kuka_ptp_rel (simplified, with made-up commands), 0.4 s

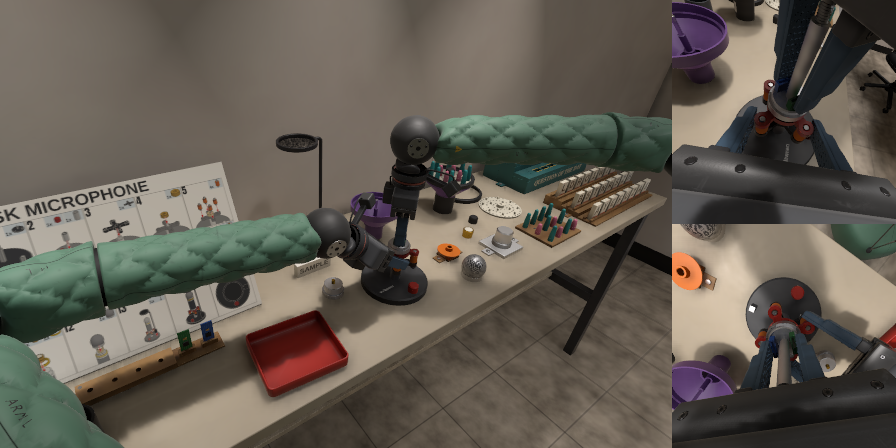R joints 106 38 -98 110 -77 88 14, 707 -87 130, -1 0 -100, -84 54 0, 30. L joints 95 42 -98 120 80 -30 13, 699 -63 89, 26 -78 -57, -95 -32 0, 66. Torso joints 462. Camera 104 273 587, 80 -28 -54, -31 -95 4

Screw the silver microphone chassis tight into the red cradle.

R: PTP_REL {A1 2.57, A2 -0.23, A3 -3.18, A4 0.12, A5 1.41, A6 -2.22, A7 44.29}
R: GRIP(0.5)
L: GRIP(56.4)
